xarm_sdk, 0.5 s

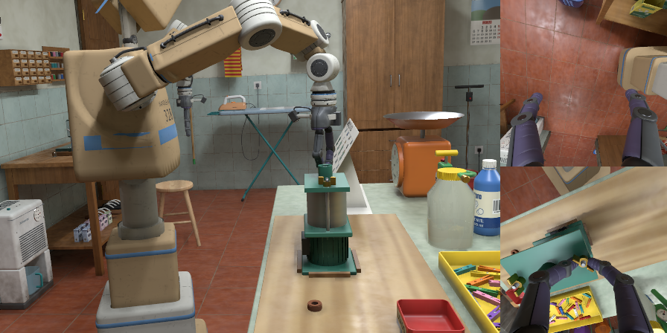R 462 -227 230, -1 0 -100, 61 79 0, 12, tips 0 -15 146, 0 13 147. L 166 714 231, 0 0 -100, 0 -100 0, 126, tips 0 75 146, 0 -74 147. Base. Camera 117 -1365 470, 14 97 -19, 99 -15 -5
right.set_servo_cartesian([462.2, -227.3, 229.5, -179.8, -0.2, 142.6])
right.set_gripper_position(80)
right.move_thumb(0.0, -15.1, 145.9)
right.move_index(0.0, 13.5, 146.6)
left.set_servo_cartesian([166.2, 713.8, 231.4, 179.9, 0.1, 0.0])
left.set_gripper_position(850)
left.move_thumb(0.0, 74.6, 146.0)
left.move_index(0.0, -74.1, 146.5)
base.move(0.0, 0.0, 0.0)

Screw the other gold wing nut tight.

right.set_servo_cartesian([462.0, -227.5, 229.5, -179.8, 0.2, 103.0])
right.set_gripper_position(0)
right.move_thumb(0.0, -4.7, 141.7)
right.move_index(0.0, -2.3, 140.1)
left.set_servo_cartesian([166.2, 714.0, 231.5, 179.9, 0.1, 0.0])
base.move(-0.1, -0.1, 0.0)
